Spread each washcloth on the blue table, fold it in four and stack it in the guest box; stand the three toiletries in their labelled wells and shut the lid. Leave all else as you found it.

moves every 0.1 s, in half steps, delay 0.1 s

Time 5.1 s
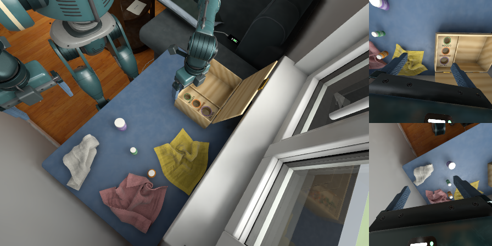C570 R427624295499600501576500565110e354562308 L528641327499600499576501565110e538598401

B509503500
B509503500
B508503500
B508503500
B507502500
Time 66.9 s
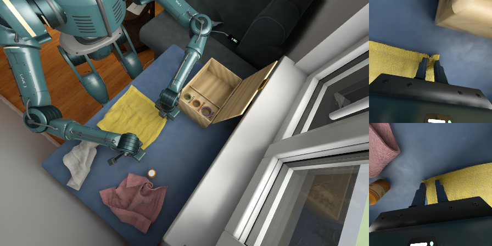C570 R477710277500600500420500560027e405656296 L512708323500600499579500439023e540628389

hold
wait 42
R500504500500500500491 L501508502503500500492
hold
R500502500500500500497
R502502499500500500503 L500508503
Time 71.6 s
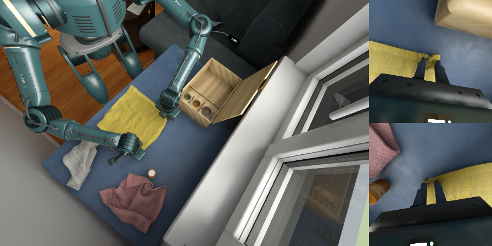C570 R477710277500600500420500560018e405656296 L512708323500600500579500439019e539628389

R502504499500500500493 L500508503500500500495
hold
hold
hold
R500502500500500500495 L501508502500498500494
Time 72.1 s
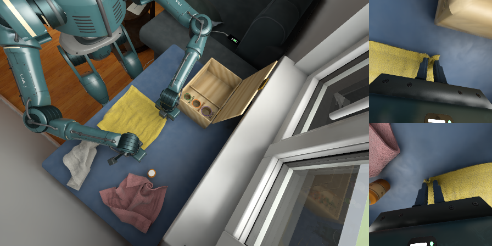C570 R477710277500600500420500560014e405656296 L512708323500600500579500439015e539628389

hold
R499504498
R499504498500500500497 L501508502502500499497
hold
hold
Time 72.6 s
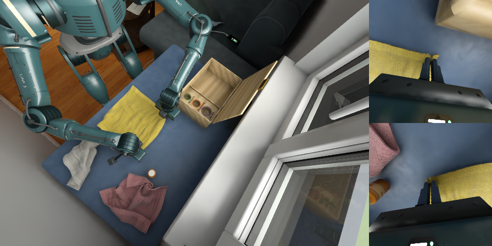C570 R477710277500600500420500560004e405656296 L512708323500600500580500440005e539628389

hold
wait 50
R494484502 L495488507
R489466506499500498500 L490468510499500498500
R486450511497500497500 L484450513e512466511
R480444516497500497500 L480440516497500497495e510458510
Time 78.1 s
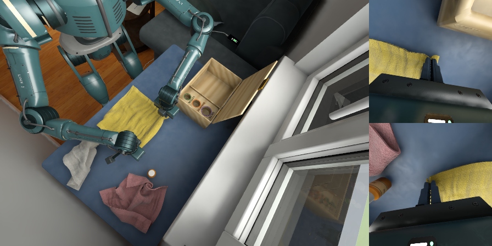C570 R476704278501600499420501560004e402655295 L510702325501600499580499440003e541624390

R474446519 L474444519e508460507
R469456522499500498500 L471454521499500498500
R467460526499500498500 L466460528500500497500
R463464530499500498500 L463464530497500497500
R458472531497500497500 L458472531
